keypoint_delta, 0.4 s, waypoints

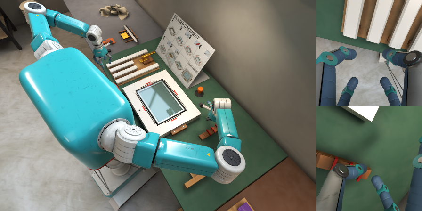R 311 885 474, 14 96 23, 96 -19 22, 15, tips 0 -14 123, 94 0 111, 0 14 123, -96 0 108. L -348 862 871, 1 100 0, 100 -1 1, 58, tips 0 36 123, 35 0 123, 0 -36 123, -35 0 123. Base. Camera 967, 0 85 53, 100 -1 0

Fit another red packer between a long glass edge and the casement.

R550532502468502435470514458i503500497m500500500r501500500 L500500500495500500504500501t500500501i500500500m500500500r500500500 B500500500
